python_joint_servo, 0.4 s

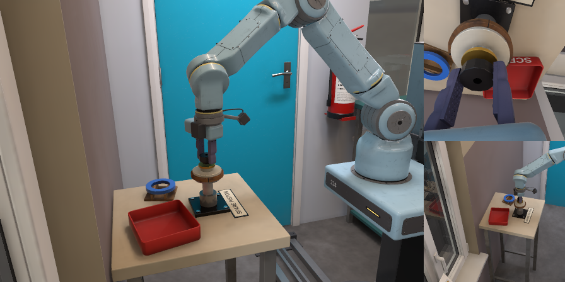R joints 11 36 25 93 -35 65 -22, 598 55 139, 0 0 -100, -40 92 0, 34. Torso joints 512. Camera 774 805 442, -22 -92 -32, -97 25 -4
arm.servo_j([0.195, 0.621, 0.444, 1.616, -0.611, 1.138, -0.376])
arm.gripper.move(0.034)
torso.move(0.512)

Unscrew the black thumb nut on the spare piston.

arm.servo_j([0.356, 0.648, 0.662, 1.655, -0.774, 1.169, -1.154])
arm.gripper.move(0.024)
